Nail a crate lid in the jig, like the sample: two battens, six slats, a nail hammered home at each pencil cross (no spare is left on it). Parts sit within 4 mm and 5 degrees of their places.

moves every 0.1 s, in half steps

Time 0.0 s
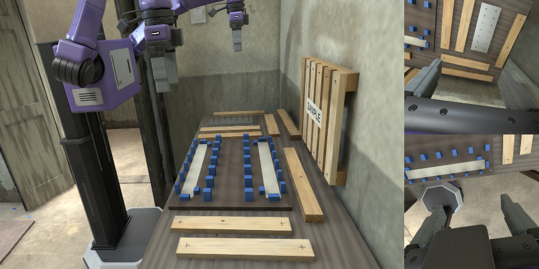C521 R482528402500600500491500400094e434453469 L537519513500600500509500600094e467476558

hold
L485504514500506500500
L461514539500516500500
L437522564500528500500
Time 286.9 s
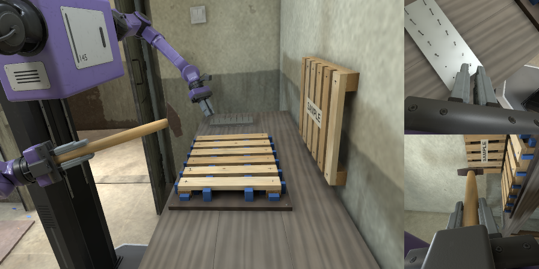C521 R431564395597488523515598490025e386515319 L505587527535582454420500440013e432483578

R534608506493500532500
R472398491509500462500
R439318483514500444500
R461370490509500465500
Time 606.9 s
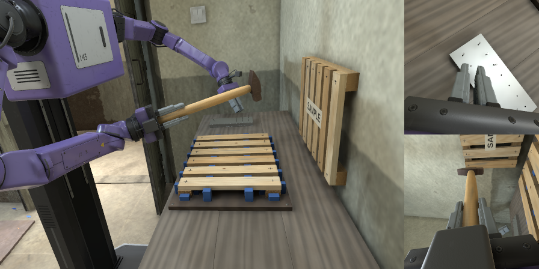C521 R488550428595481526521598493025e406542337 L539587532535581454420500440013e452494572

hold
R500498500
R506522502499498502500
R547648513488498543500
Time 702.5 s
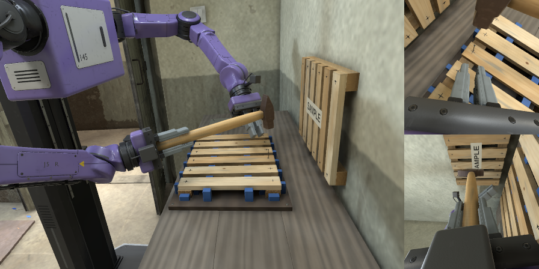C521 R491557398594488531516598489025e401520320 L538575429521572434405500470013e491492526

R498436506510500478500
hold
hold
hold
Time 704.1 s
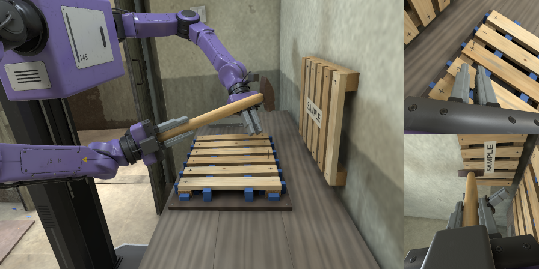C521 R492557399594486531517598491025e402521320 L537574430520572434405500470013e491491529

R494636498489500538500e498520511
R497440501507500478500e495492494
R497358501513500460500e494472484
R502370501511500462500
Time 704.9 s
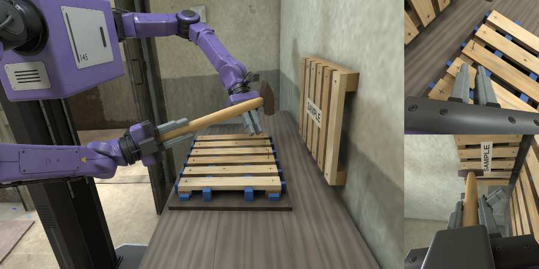C521 R491553399594483531520598492025e401521320 L538574430520573434405500470013e491491529

hold
hold
R479474495506500487500 L503502546502496501500
R462456489508498481500 L506504591503492502500
R461456490508498481500 L509506632504488501500
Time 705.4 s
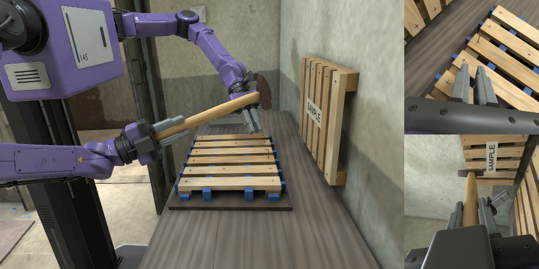C521 R488549397593478530525597494025e401519319 L538575437521573436405500468013e490490532

R479496498503498495500 L509506647504486501500
R524634511489500538500 L510508649505486503500
R551738518479502570500e527572538 L511510650505484503500
R525614505491502530500e509538518 L512510649507484505500
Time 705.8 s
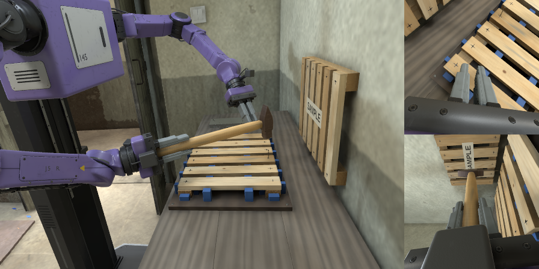C521 R491569399595500531504599488025e401522320 L540576461526575439408500460013e481490547

R477404491511500466500e484474484 L512510649505484503500
R451318486517498444500e474442468 L510508649505486503500
R467368495512498457500e486462478 L506506651505486503500
R513576509495500518500e507530514 L507506650506486502500
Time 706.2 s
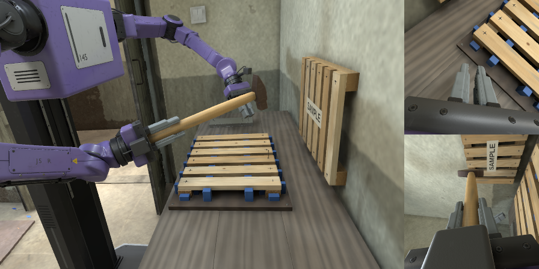C521 R486551397593479531524597494025e400518319 L541577485529577444412499453013e471491559

R549720517480500564500e526568537 L512508649506486502500
R530608506492500529500e510532514 L515510648507486505500
R481402492511500466500e490472483 L514510650507486505500
R454320486518500445500e476442467 L510508652505484503500
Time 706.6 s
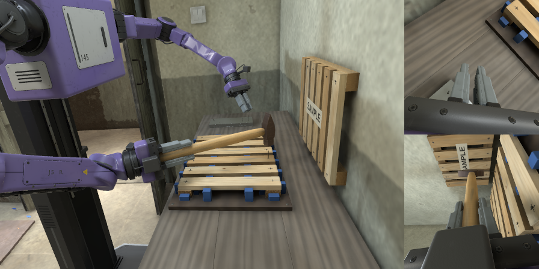C521 R490562397595492531512599491025e401523321 L544579508532580449416499446013e462492567

R467368492512500457500e486462478 L505510649506484502500
R512582511494500520500e507530514 L505532634504486501500
R546728522478500567500e527570538 L508556609503490502500
R528614509491500530500e510536517 L509556572503494502500
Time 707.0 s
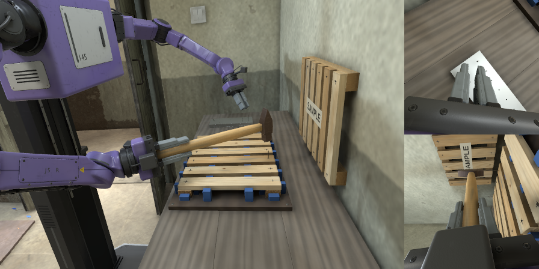C521 R491571399595501531503599487026e401523321 L545584528535581453420500440013e457493569

R481398492512500465500e487472484
R454314483518498445500e472440466
R468362490513498456500
R510578510495500518500
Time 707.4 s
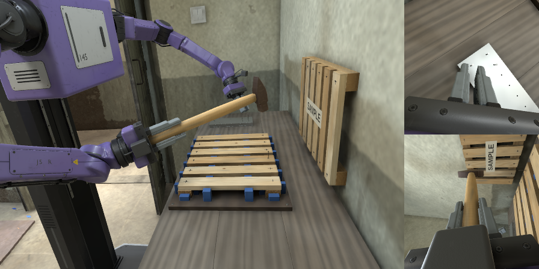C521 R487551397593479531524597494025e399519319 L545587531535581454420500440013e458494569

R546730522478500567500
R528626512490500537500e513538521
R486420495510500471500e489480488
R459340486516500455500e475446469
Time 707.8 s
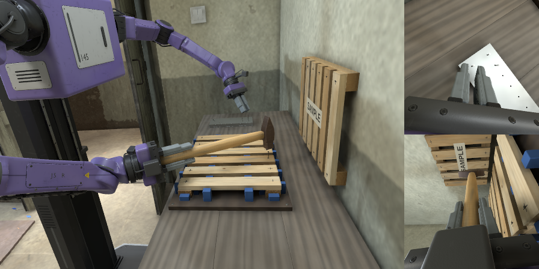C521 R490565398595492531512599491025e402525322 L546587531535582454420500440013e458494569

R468358490513500460500e480454472
R482434498
hold
hold
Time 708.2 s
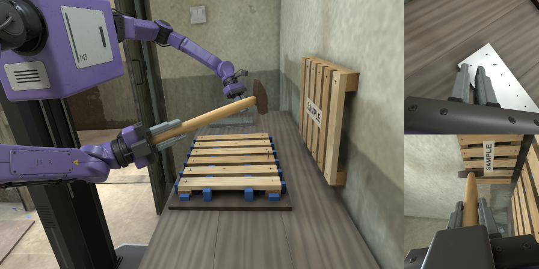C521 R487552397593481531522597494025e399519319 L545587531535581454420500440013e458494569

R500494500
hold
hold
hold
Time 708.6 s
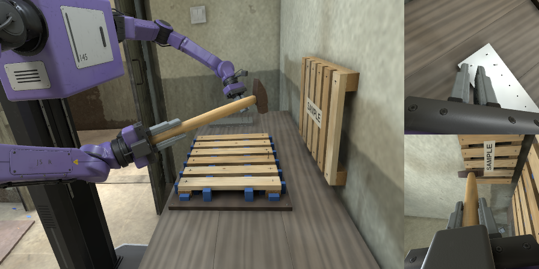C521 R487552397593480531523597494025e399519319 L545587531535581454420500440013e458494569

R491484499502500489500
R482474498505500486500
R481474496505500486500
R493506500501500498500
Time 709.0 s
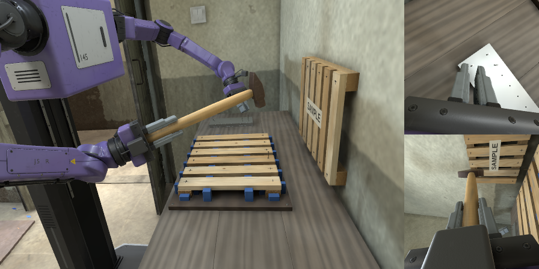C521 R485550397592476531526596495025e399518319 L545587531535581454420500440013e458494569

R538640516487500540500
R569742530478500572500e536584546
R533614515490500532500e514542522
R472400491512500465500e484470482
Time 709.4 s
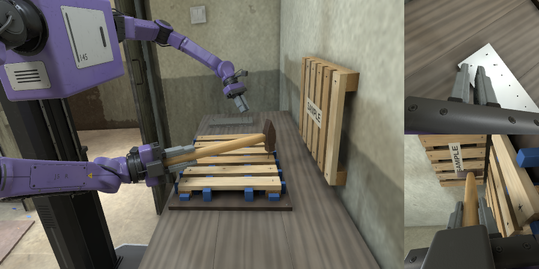C521 R492572400595498531505599489025e402527323 L546587531535582454420500440013e458494569

R438320477518498445500e465434462
R459366486513498456500
R518578512495500518500
R563722528479502566500
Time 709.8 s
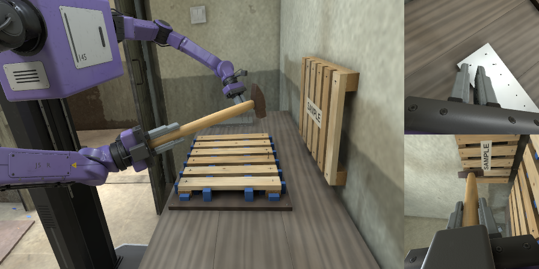C521 R488560398594487531516598492025e399520319 L545586531535581454420500440013e458494569

R534610514490500532500
R473398489512498465500e485468483
R440318478517498446500e464432461
R459364486515498457500e477458477
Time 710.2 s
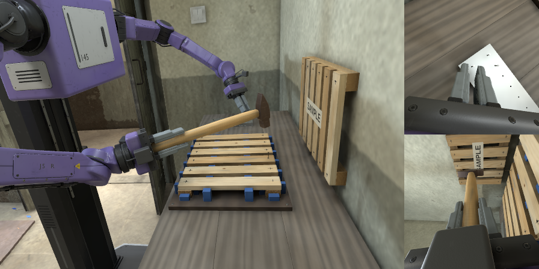C521 R487555397593482531521598493025e399520320 L546587531535581454420500440013e458494569

R517576514495500518500e510534517
R563722528479500566500e536578544
R536610515491500530500e516538518
R473398489512500465500e485468483
